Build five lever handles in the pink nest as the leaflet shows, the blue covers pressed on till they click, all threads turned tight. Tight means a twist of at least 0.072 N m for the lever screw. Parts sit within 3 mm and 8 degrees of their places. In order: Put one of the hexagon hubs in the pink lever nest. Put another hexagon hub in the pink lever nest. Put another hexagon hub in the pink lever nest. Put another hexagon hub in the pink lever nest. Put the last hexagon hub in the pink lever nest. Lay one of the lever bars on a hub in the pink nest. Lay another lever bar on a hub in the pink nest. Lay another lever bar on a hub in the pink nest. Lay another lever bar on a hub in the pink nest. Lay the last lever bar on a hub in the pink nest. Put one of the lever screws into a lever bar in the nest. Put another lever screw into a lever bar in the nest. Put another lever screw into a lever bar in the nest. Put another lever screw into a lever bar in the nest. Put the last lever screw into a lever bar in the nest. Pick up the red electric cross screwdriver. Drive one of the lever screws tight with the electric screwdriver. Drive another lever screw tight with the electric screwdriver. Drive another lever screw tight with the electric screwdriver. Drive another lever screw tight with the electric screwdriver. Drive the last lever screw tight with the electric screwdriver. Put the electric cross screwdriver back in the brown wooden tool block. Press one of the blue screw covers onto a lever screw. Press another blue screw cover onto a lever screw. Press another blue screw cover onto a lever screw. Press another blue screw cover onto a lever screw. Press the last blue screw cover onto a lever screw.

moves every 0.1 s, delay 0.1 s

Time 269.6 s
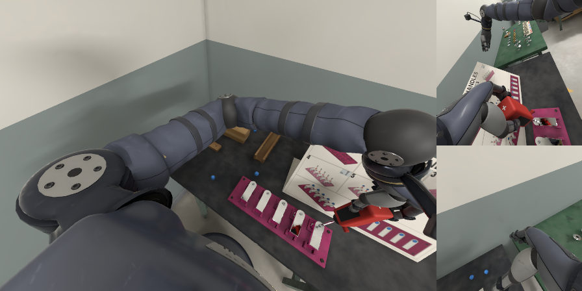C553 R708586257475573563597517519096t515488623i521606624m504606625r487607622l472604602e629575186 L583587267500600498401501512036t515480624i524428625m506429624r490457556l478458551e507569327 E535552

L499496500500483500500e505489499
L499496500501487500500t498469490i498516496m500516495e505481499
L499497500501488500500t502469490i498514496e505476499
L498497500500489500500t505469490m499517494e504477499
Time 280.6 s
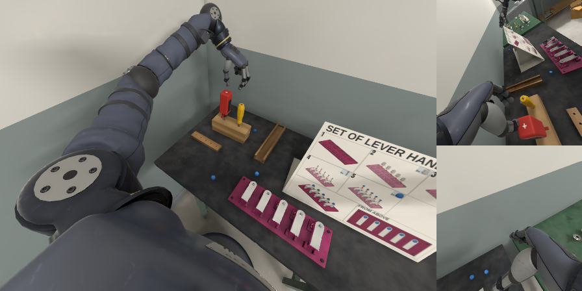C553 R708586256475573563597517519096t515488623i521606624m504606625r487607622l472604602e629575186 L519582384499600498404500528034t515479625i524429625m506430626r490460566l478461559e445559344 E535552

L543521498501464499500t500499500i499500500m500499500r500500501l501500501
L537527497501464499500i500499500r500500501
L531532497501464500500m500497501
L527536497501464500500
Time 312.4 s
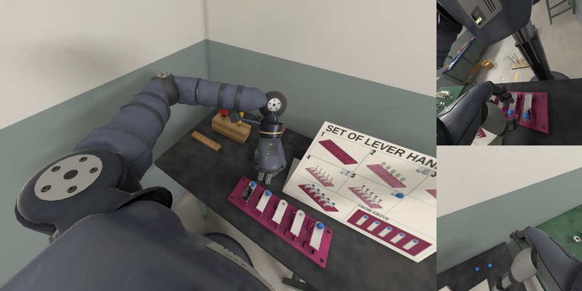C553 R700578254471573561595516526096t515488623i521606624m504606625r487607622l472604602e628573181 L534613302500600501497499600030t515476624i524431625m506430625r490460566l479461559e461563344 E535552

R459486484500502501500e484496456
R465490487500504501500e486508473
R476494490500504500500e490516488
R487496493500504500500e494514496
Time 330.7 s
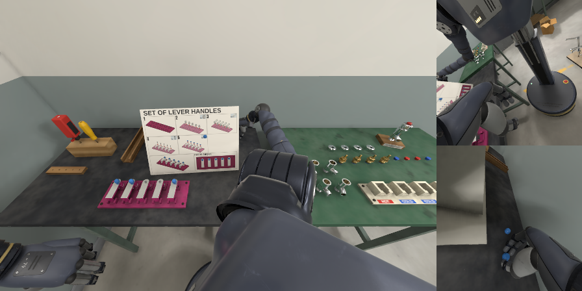C545 R528647410500600500413500549014t515532625i524561626m506560625r490541566l478539560e565610325 L423616251499600500401499488030t515476624i524431625m506430625r490460566l479461559e387567174 E440545

Rt500501500i500494500m500499500
Rt500504499i500498499m500498499
Rt500508497i499497498m500497498r500500498l501500498
Rt500507498i499499499r500500497
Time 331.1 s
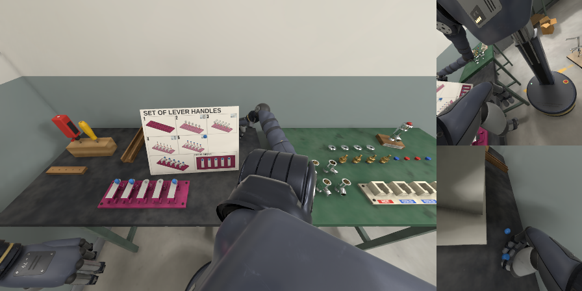C545 R528647410500600500413500549011t515532625i524557626m507559626r490541566l478539560e565610325 L423616251499600500401499488030t515476624i524431625m506430625r490460566l479461559e387567174 E440545

Rl501500497
Rt500505499r500500497
Rl500501498
Rr500501498
hold
R501497500
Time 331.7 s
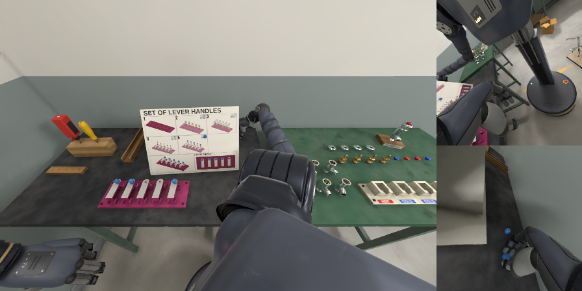C545 R528647410500600500413500549010t515533625i524558626m507559625r490541562l479540556e565610325 L423616251499600500401499488030t515476624i524431625m506430625r490460566l479461559e387567174 E440545

R500490500
R499477500500499500500
R499463499t501506498i500497499r500500499l500500499
R497451497500498500500
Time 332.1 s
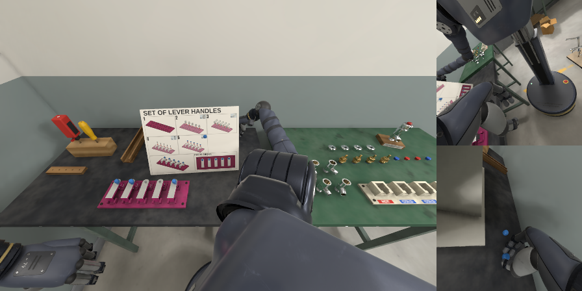C545 R528642410500600500413500549010t515533625i524558626m507559625r490541561l479540556e566609326 L423616251499600500401499488030t515476624i524431625m506430625r490460566l479461559e387567174 E440545

R494442495500497500500
R492438492499497500500r500500499
R489437490499496500500l500500499
R487438488500496500500r500501499e503474517
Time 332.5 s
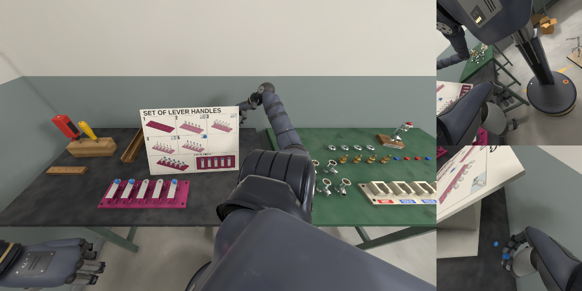C545 R526619408500600500411500546010t516534624i524557626m507559625r490541560l478540555e568601331 L423616251499600500401499488030t515476624i524431625m506430625r490460566l479461559e387567174 E440545

R484439486500495500500
R482441482499494500500
R479444479499494500500
R474450474500493500500
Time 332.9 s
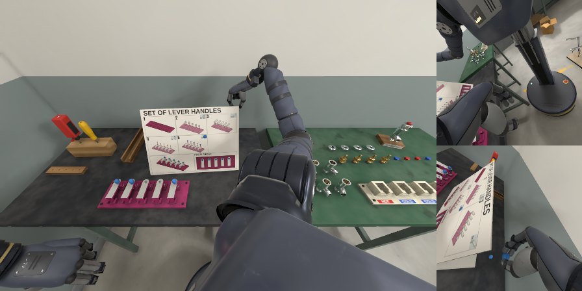C545 R519592402500600500408500539010t516534624i524557626m507559625r490542559l478540554e568591338 L423616251499600500401499488030t515476624i524431625m506430625r490460566l479461559e387567174 E440545

R468458467500491500500
R464473460499489500500
R461492456499488500500
R459511456499489501500e501504498
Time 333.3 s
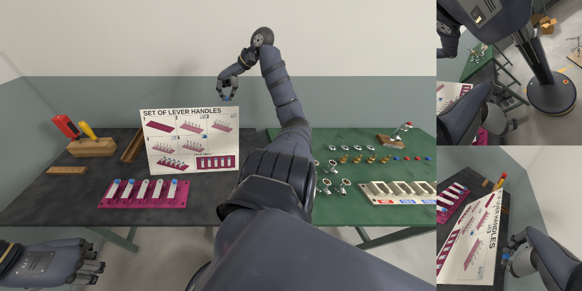C545 R506575388501600500404500527010t516534624i524557626m507559625r490542559l478540554e566583343 L423616251499600500401499488030t515476624i524431625m506430625r490460566l479461559e387567174 E440545

R460525458499490501500
R462535461499491501500
R462539463499492501500
R462541464500492501500
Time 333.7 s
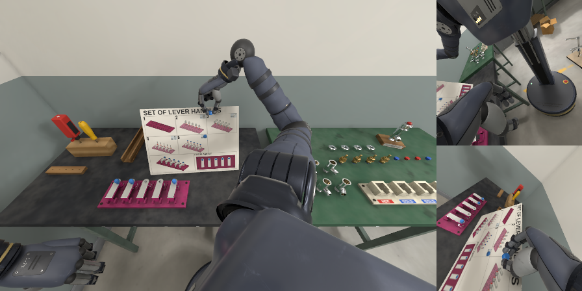C545 R490583370501600500401501512010t516534624i524557626m507559625r490542559l478540554e566585342 L423616251499600500401499488030t515476624i524431625m506430625r490460566l479461559e387567174 E440545

R462541465500493501500
R461541467500494501500
R460540467500494501500e497489507
R464534471499495501500e494482511
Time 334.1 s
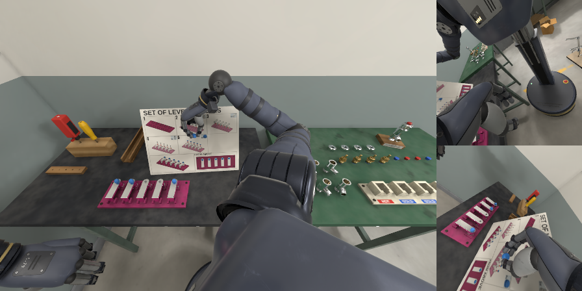C545 R473600355501600500400501501010t516534624i524557626m507559625r490542559l478540554e566587341 L423616251499600500401499488030t515476624i524431625m506430625r490460566l479461559e387567174 E440545

R473524479499497502500e492482511
R480517485500498502500e494480510
R483514487e493474511
R483514488500498501500e490475512
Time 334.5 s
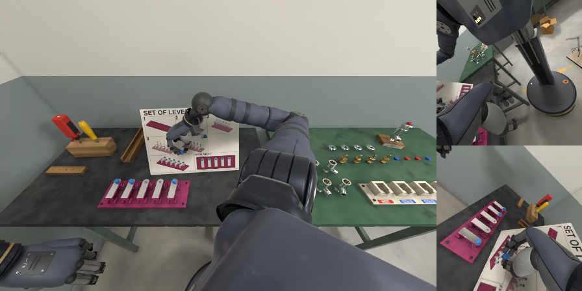C545 R461611345501600500400501496010t516534624i524557626m507559625r490542559l478540554e563578347 L423616251499600500401499488030t515476624i524431625m506430625r490460566l479461559e388567174 E440545

R482516487500498501500e485501508
R478518485500498501500e478534502
R474519482500497501500
R473520481500497501500
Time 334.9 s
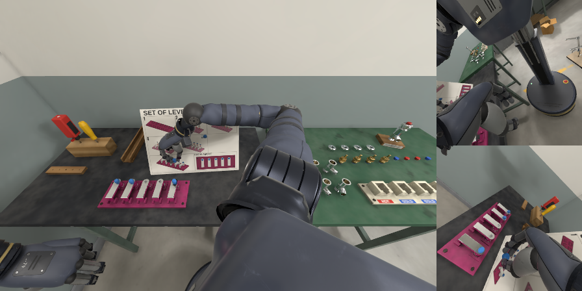C545 R454618339501600500400501493010t516534624i524557626m507559625r490542559l478540554e556578350 L423616251499600500401499488030t515476624i524431625m506430625r490460566l479461559e387567174 E440545

R472523479500497501500
R472526477500497501500
R479523481500497500500
R489516489
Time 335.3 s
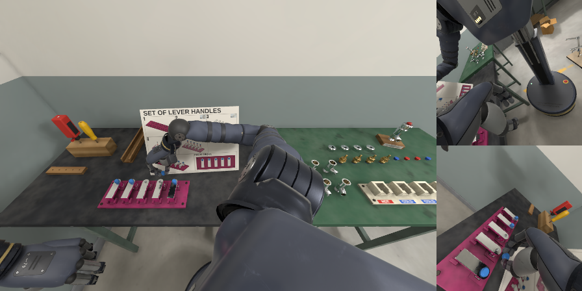C545 R442628329500600500401500488010t516534624i524557626m507559625r490542559l478540554e542596347 L423616251499600500401499488030t515476624i524431625m506430625r490460566l479461559e387567174 E440545

R496508496
hold
hold
hold
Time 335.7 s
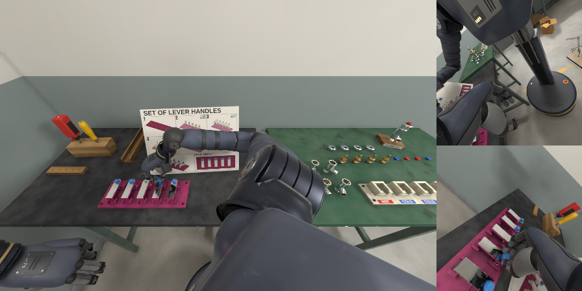C545 R439633327500600500401500487010t516534624i524557626m507559625r490542559l478540554e539600346 L423616251499600500401499488030t515476624i524431625m506430625r490460566l479461559e387567174 E440545

R500501499501500501500
R500502499
R500502499
R500502500
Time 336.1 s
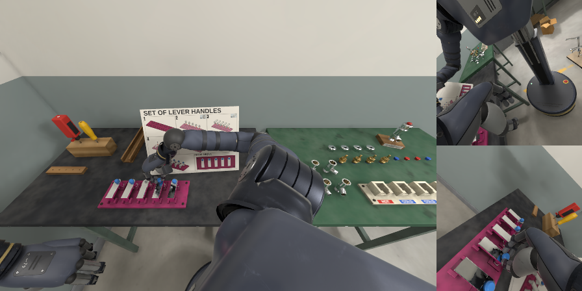C545 R439633326499600500401500487010t516534624i524557626m507559625r490542559l478540554e540600345 L423616251499600500401499488030t515476624i524431625m506430625r490460566l479461559e387567174 E440545

R500503500
R500504500
R500504500
R500503500
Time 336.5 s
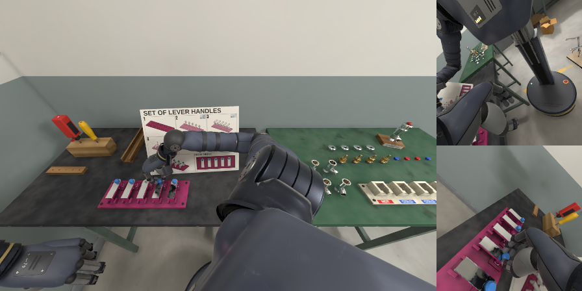C545 R439634326499600500401499487010t516534624i524557626m507559625r490542559l478540554e540601345 L423616251499600500401499488030t515476624i524431625m506430625r490460566l479461559e387567174 E440545

hold
hold
R500502499t501509497i499495498m499496498
R500504499t502518494i498491496m499491496
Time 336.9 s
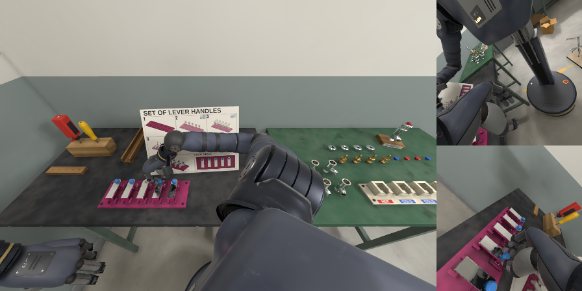C545 R439635326499600500401499487010t516533624i524557625m507559625r490542559l478540554e540601345 L423616251499600500401499488030t515476624i524431625m506430625r490460566l479461559e387567174 E440545

R501507500t504528488i497486494m499487494r500500499l501501499
R501511500t504531487m499486494r499501498l501501498
R501514500m499486493
R500517500m499485493r500501498l500501498
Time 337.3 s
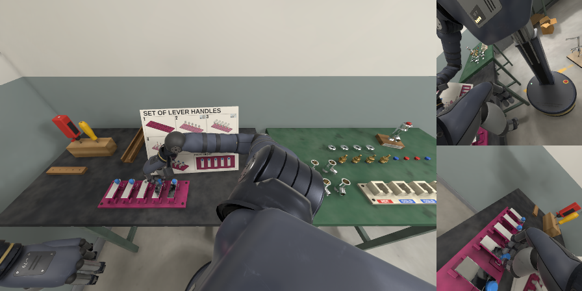C545 R438636327498600501401498487007t516535624i524555624m505558625r490542558l479541553e540602345 L423616251499600500401499488030t515476624i524431625m506430625r490460566l479461559e387567175 E440545

R500518501t503530486m500486493
R501516501
R501509501
R501502501
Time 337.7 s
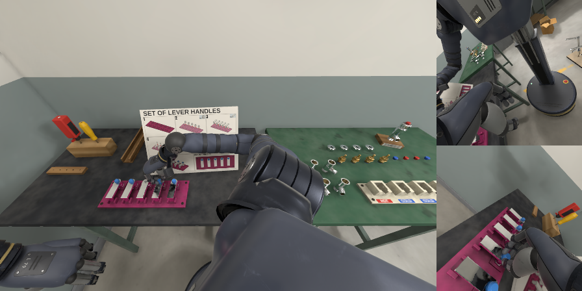C545 R438636327497600501401498487006t516535624i524554624m505558625r490543557l478542551e540602345 L423616251499600500401499488030t515476624i524431625m506430625r490460566l479461559e387567175 E440545

R500501500
R500501500
hold
hold
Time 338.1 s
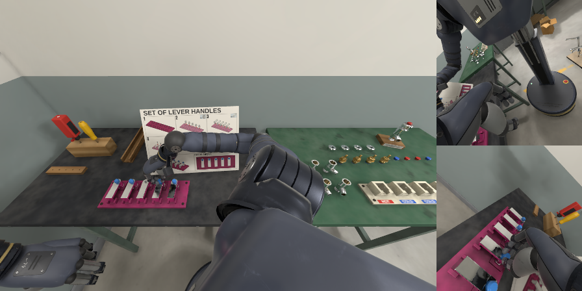C545 R439635326499600501401499487006t516536623i524555624m506559625r490543557l478542551e540601345 L423616251499600500401499488030t515476624i524431625m506430625r490460566l479461559e387567174 E440545

Rt502522491i497490496m500488494r500500499
R500500500t501508498i499497499m500496498
Rt500499500i500501500m500501500r500500501
R500499500t500498500i500502500m500502500r500500501
Rt500497499i500503499m500504500
R500498500t500497500i500504500m500504500
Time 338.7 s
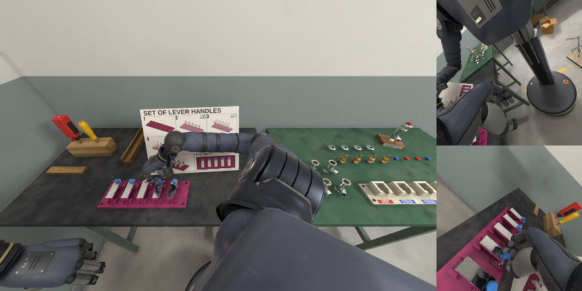C545 R439635326499600500401499487010t516533624i524557625m506560625r490543557l478542551e540601345 L423616251499600500401499488030t515476624i524431625m506430625r490460566l479461559e387567174 E440545

R500492500t500490500i501512500m500511500r500498503l500498504
R500485500t500492501i500511501m500508500r500499503l500499503
R502473502r500497504l500498506
R505460505500501500500m501501500r500497504
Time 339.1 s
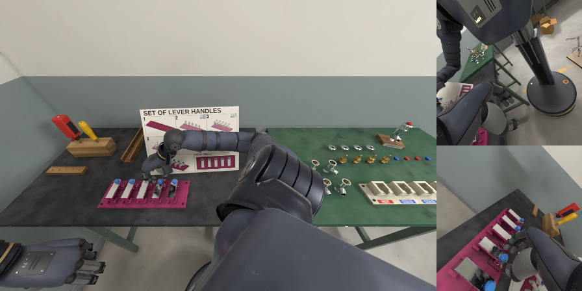C545 R439632326499600500401499487028t516526624i524568625m506569625r490541559l478540554e539600346 L423616251499600500401499488030t515476624i524431625m506430625r490460566l479461559e387567174 E440545

R512451511500503500500l501499504
R519447518500504500500r500500502
R525448525500504499500r500501502l500500502
R529452529499504499500l500500501
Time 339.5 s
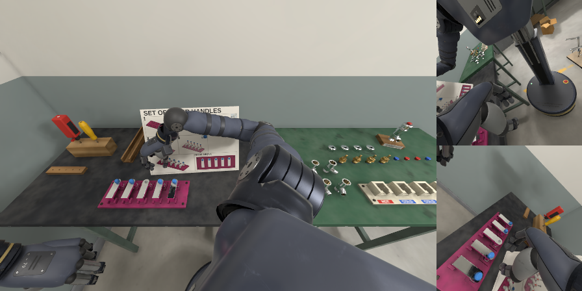C545 R444612331499600501400499491032t515524624i524570625m507570625r491539563l479539558e542590351 L423616251499600500401499488030t515476624i524431625m506430625r490460566l479461559e388567174 E440545

R530459532499504500500e533458502
R529464532500504500500r500501501e533464497
R528468532500503500500e521488494
R529471533500502499500e509510494
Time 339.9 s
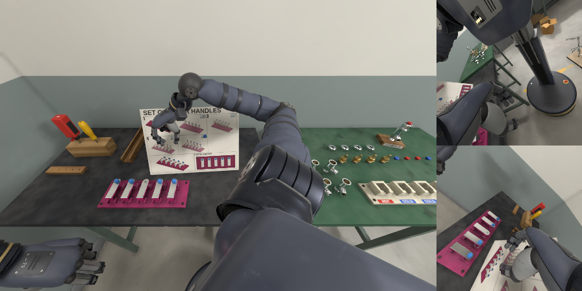C545 R456594344499600500400499497032t515524624i524570625m507570625r491540565l479539559e555573352 L423616251499600500401499488030t515476624i524431625m506430625r490460566l479461559e387567174 E440545

R531474536500502499500e502516495
R534474541500502499500
R537476545
R539479547500501499500
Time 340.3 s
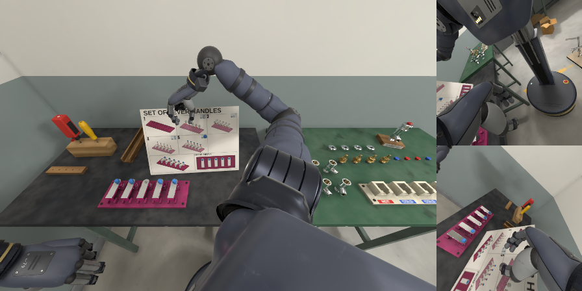C545 R469581360499600500400499500032t515524624i524570625m507570625r491540565l479539559e558578349 L423616251499600500401499488030t515476624i524431625m506430625r490460566l479461559e388567174 E440545

R539484549
R539492551
R538500552500499499500
R537511551
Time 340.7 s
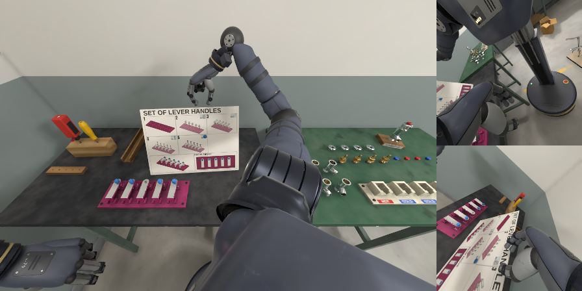C545 R486574381499600500400499501032t515524624i524570625m507570625r491540565l479539559e558578349 L423616251499600500401499488030t515476624i524431625m506430625r490460566l479461559e387567174 E440545

R536522549501499499500
R532535544501499499500
R527545537e502507497
R522554530500499499500
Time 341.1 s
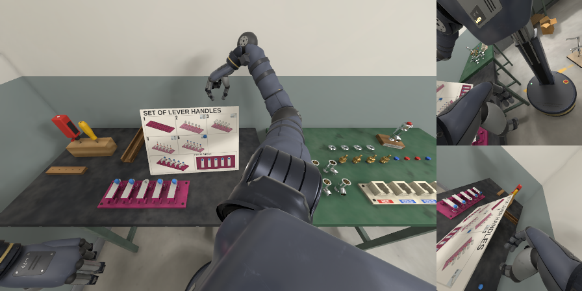C545 R500582402499600500400499499032t515524624i524570625m507570625r491540565l479539559e558577349 L423616251499600500401499488030t515476624i524431625m506430625r490460566l479461559e387567174 E440545

R518559524
R513563517
R509563512
R506560507501501499500
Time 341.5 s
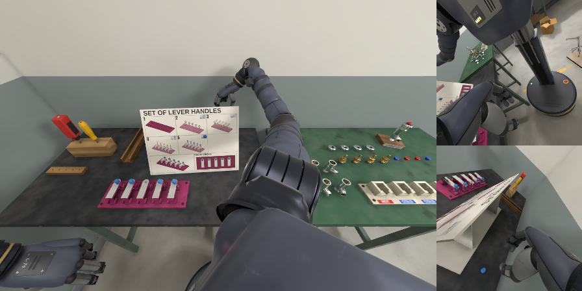C545 R508607412499600499400499498032t515524624i524570625m507570625r491540565l479539559e558584347 L423616251499600500401499488030t515476624i524431625m506430625r490460566l479461559e387567174 E440545

R504556503
R502550499
R500541498
R500529498
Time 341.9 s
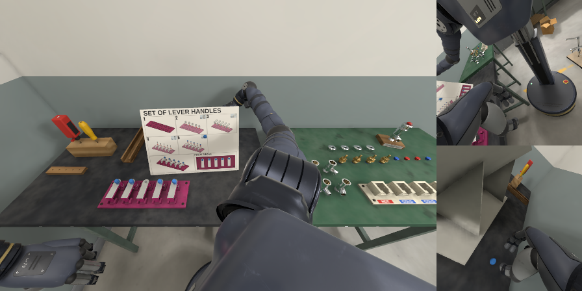C545 R510631414500600500400500499032t515524624i524570625m507570625r491540565l479539559e556593344 L423616251499600500401499488030t515476624i524431625m506430625r490460566l479461559e387567174 E440545

R499518499
R500508499
hold
hold
